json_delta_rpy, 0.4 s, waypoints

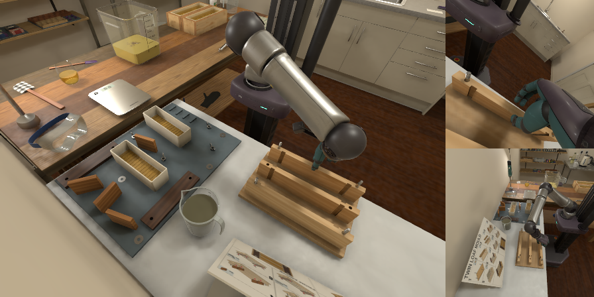R 327 366 100, 0 0 -100, -100 -4 0, 26, tips 15 26 124, 24 67 125, 6 67 125, -10 41 65, -21 39 59. Base. Camera 848 344 625, -55 -35 -76, -59 81 5

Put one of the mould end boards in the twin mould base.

{"arm": {"position": {"x": 51.7, "y": -58.7, "z": 59.7}, "rotation": {"roll": 2.9, "pitch": -1.3, "yaw": -13.8}, "thumb": {"thumb_x": -0.1, "thumb_y": 0.1, "thumb_z": 0.0}, "index": {"index_x": 0.0, "index_y": 0.1, "index_z": 0.0}, "middle": {"middle_x": 0.0, "middle_y": 0.1, "middle_z": 0.0}, "ring": {"ring_x": 0.0, "ring_y": 0.0, "ring_z": 0.2}, "little": {"little_x": -0.3, "little_y": 0.0, "little_z": -0.7}}}
